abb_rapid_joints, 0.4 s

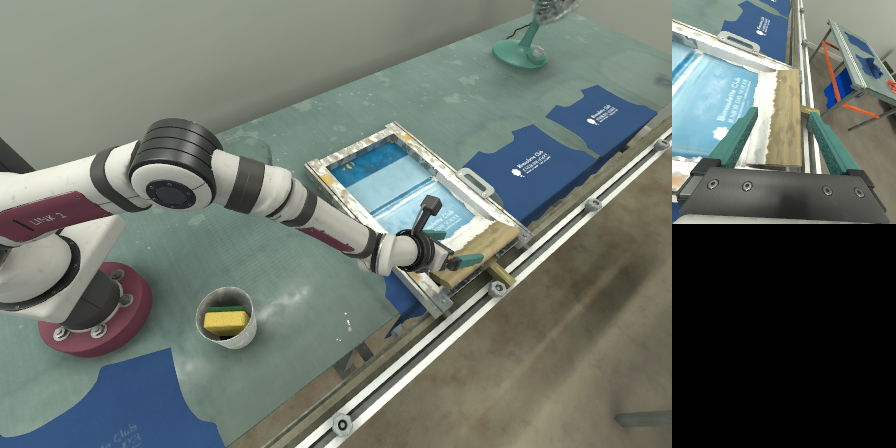R joints -11 64 72 114 26 18, 662 216 92, 71 48 -52, 68 -67 30, 76. Camera 444 -130 619, -5 56 -83, 99 15 5
MoveAbsJ [-11.5,63.6,71.8,114.2,26.0,17.6], vmax, fine, tool0;
g_MoveTo 75.8;

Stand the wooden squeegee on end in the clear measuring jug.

MoveAbsJ [-12.5,75.8,52.1,100.2,21.7,36.3], vmax, fine, tool0;
